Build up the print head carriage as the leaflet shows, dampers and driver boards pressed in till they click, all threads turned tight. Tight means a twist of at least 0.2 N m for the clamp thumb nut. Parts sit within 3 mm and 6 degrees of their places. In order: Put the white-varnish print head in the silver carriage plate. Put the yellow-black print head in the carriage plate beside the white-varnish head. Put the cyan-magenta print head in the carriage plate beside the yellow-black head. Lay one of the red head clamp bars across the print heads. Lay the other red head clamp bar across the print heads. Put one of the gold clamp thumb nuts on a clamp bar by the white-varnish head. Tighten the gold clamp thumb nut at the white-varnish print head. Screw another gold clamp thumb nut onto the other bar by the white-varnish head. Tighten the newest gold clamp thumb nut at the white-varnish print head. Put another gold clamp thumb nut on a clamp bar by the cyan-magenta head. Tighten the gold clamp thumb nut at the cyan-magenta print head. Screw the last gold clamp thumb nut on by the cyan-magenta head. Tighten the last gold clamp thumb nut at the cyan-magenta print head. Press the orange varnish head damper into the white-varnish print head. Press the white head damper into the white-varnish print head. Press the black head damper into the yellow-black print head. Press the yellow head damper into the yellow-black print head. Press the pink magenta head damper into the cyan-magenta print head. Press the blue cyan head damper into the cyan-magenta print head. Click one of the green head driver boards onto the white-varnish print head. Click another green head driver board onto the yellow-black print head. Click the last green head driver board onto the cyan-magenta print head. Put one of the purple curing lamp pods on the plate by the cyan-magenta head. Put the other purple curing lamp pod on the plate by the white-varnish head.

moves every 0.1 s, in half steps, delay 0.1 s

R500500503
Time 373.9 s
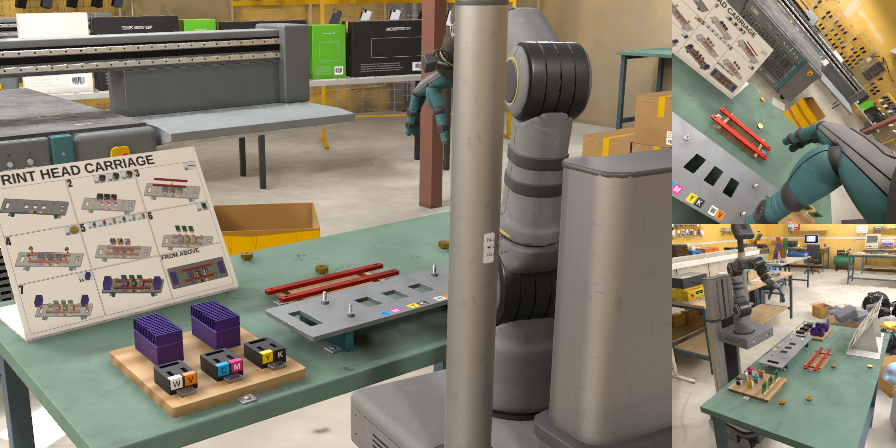C515 R533556603500600500454500589081t513490603i520589604m505590605e557525505

hold
Ri501500500
Rm501500500
Ri502500500m502500500
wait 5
B503500506
B511500521
B520500538
B524501547
B522501543
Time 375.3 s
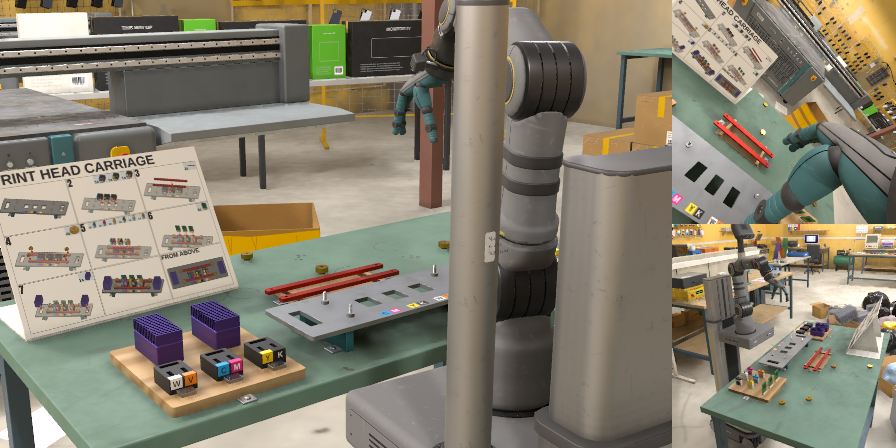C515 R525555605500600500449500586081t513490603i520589604m505590605e555525509

B515500529
hold
hold
hold
hold
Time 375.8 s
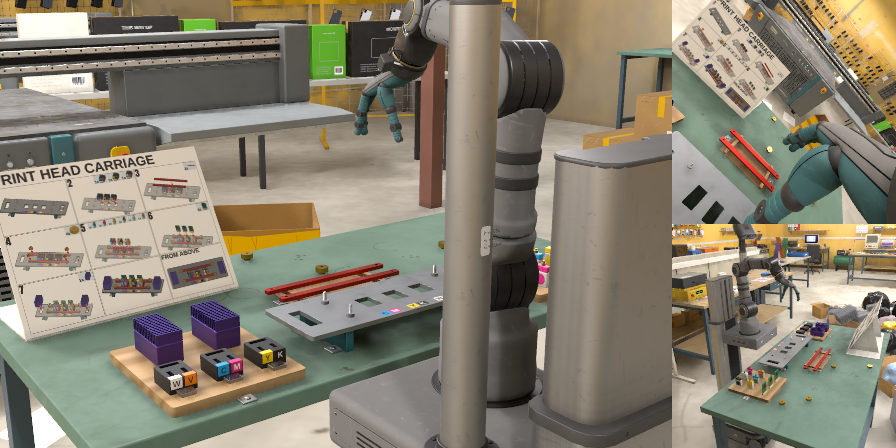C515 R513556607500600500442500581081t513490603i520589604m505590605e551525514

hold
R500504503
R500514503e500516500
R500532503e500534500
R499552502e500550500
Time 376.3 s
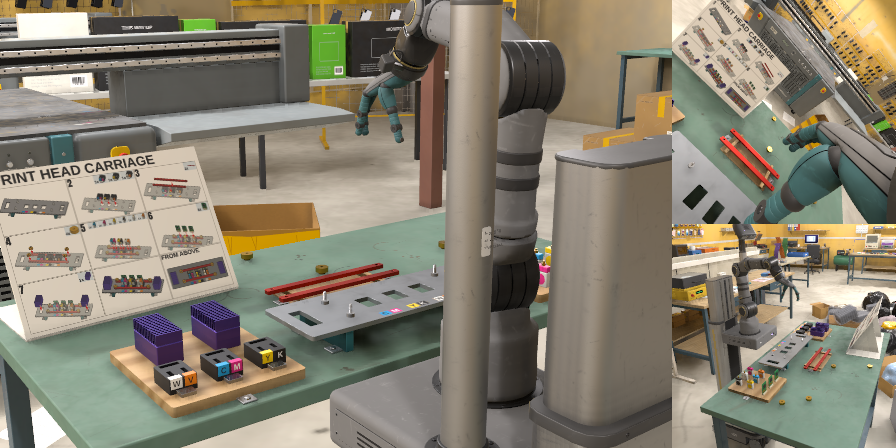C515 R513556607500600500442500582081t513490603i520589604m505590605e551525514

R499566502e501556498
R500566500e501558498
R502564501e501558498
R502560501e500558500
R500550503e499558502
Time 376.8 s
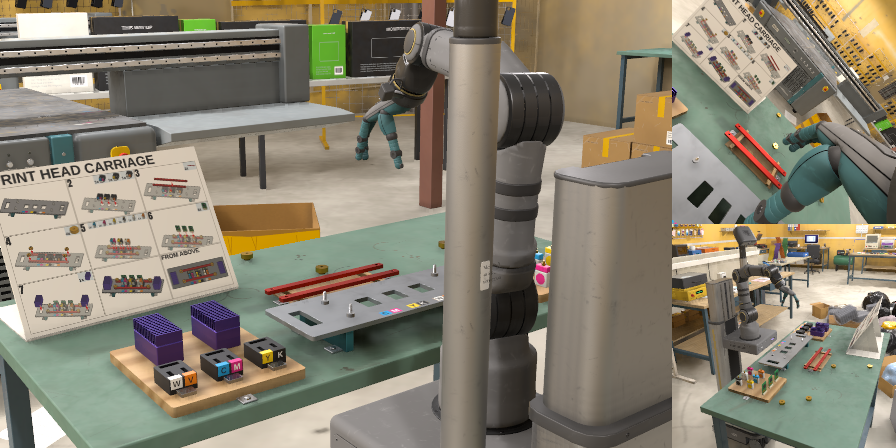C515 R513568607500600500442500582081t513490603i520589604m505590605e552535513

R499534502e499546502
hold
hold
hold
hold
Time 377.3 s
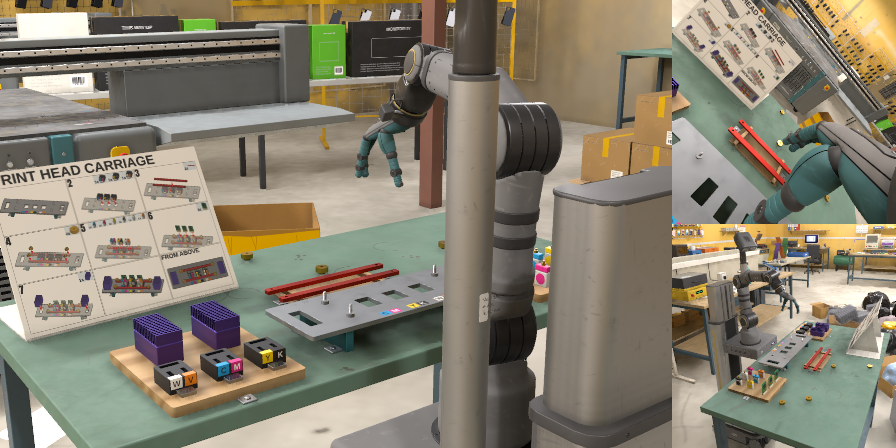C515 R513574607500600500442500582081t513490603i520589604m505590605e551543514

R489508492t500501500i500496501m500498500
R474516478t500504501i500493501m500495500
R451530458t500505501
R431540443t500506501m500495500
R414550428t500506501m500499500
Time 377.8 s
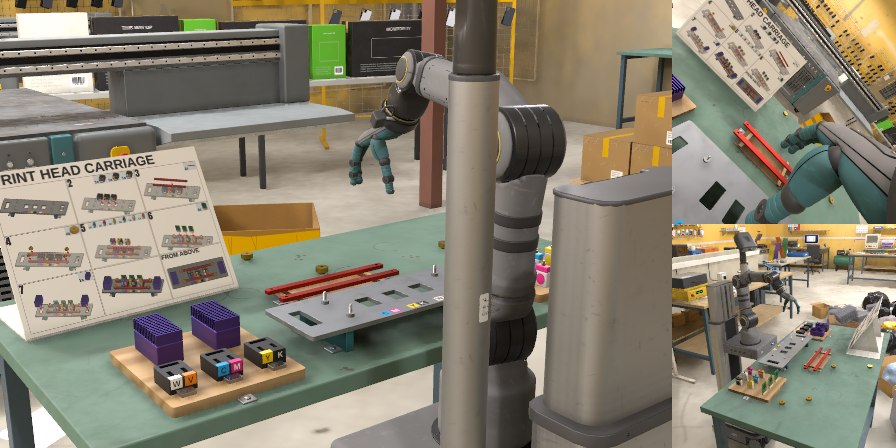C515 R509577603500600500442500582077t513494604i520582605m505585605e552544512

R404556418t500514502i500494501m500494500
R398560413t500502500i500499500m500498500
R396564412t500509501i500495501m500494500
R395564410t500494499i500503499m500501500
R396564409
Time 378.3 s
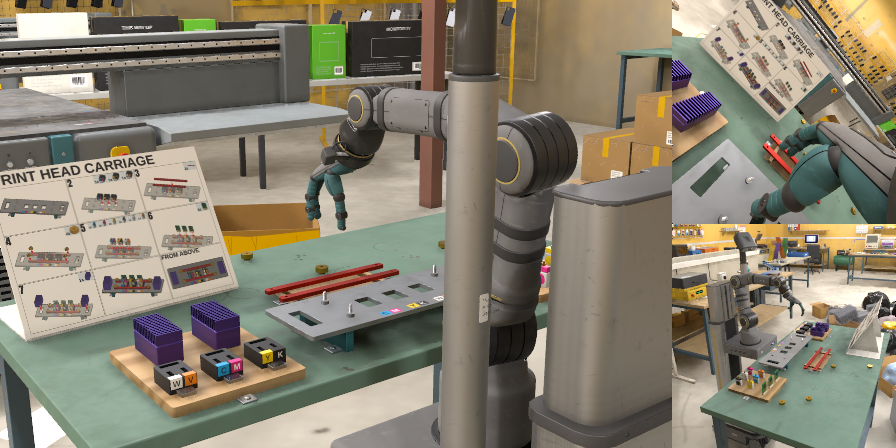C515 R490588587500600500442500582063t513504606i520578606m505580605e553546504

R396564409
R396562409
R396562409
R395562410
R395564410e455496516
